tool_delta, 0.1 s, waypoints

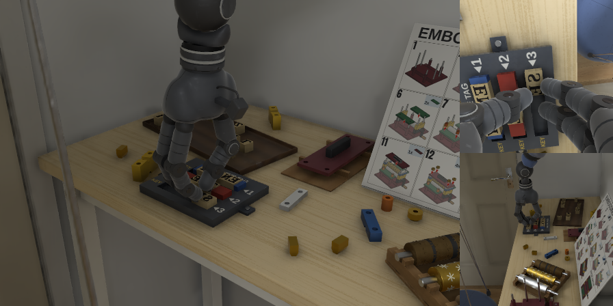R -55 377 699, -8 100 2, -78 -5 -62, 8, tips 0 -16 177, 15 14 178, -15 14 178. Base. Camera 423, -1 43 90, 100 2 0

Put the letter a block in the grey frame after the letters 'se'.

R499500496500500499502t500499500i500500500m500502500 B500500500
